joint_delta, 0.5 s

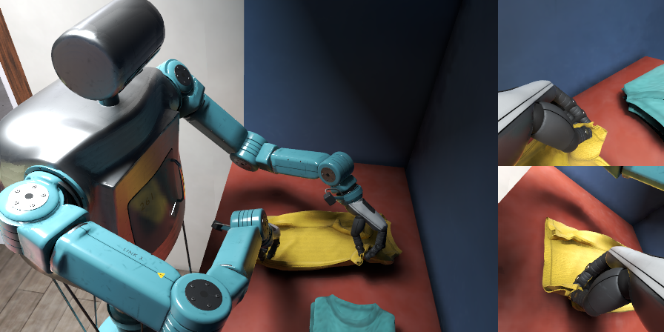R joints 84 12 -107 103 -124 47 -148, 372 77 49, -3 -9 -100, 30 95 -10, 0, tips 16 46 121, 22 56 125, 4 53 123. L joints 43 18 -25 86 32 -68 34, 615 132 94, 2 -41 -91, -100 -2 -1, 0, tips 15 -42 122, 20 -55 124, 5 -54 124. Torso joints 294. Base. Camera 531 -565 886, -23 74 -63, 95 31 1

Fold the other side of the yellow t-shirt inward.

R520413506444569564498500t504528484i497476489m501490495 L375556623591565561558500t505469483i499523489m500509495 B500500500
